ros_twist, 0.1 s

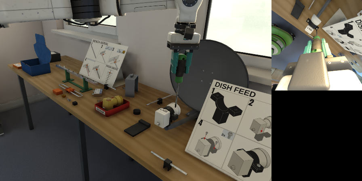R 796 -493 322, -1 0 -100, 69 -72 0, 33. Base. Camera 169 -772 526, 74 55 -39, 61 -79 2

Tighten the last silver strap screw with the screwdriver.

twist: {linear: {x: 0.002, y: -0.004, z: -0.041}, angular: {x: 0.01, y: 0.01, z: 1.99}}
gripper: {position: 0.000}
cmd_vel: {linear: {x: 0.000, y: 0.000}, angular: {z: 0.00}}
